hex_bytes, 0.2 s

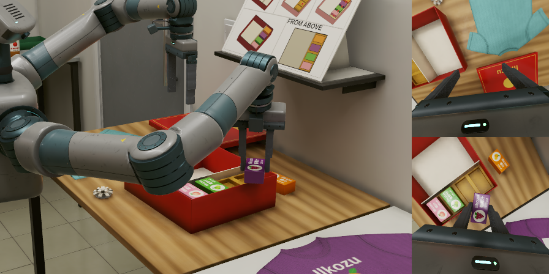R 129 569 1414, 3 97 24, 99 0 -13, 46. L -65 501 1797, 0 100 0, -43 0 90, 128. Base. Camera 714, 1 33 94, 100 -2 0

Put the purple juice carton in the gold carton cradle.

86879B8188597FF69CA88800800800800800800000800800800
